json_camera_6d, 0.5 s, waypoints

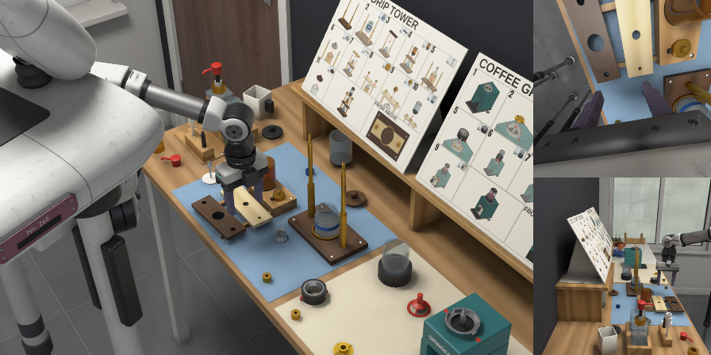R -49 57 1907, 6 78 63, 83 -39 41, 63. Camera 1329, -5 -78 -62
{"arm": {"position": [-0.049, 0.057, 1.907], "rotation": [-0.561, -0.494, 0.664, 0.826, -0.389, 0.408], "gripper": 0.063}}

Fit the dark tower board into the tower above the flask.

{"arm": {"position": [-0.108, 0.071, 1.962], "rotation": [-0.579, -0.485, 0.655, 0.813, -0.398, 0.424], "gripper": 0.063}}
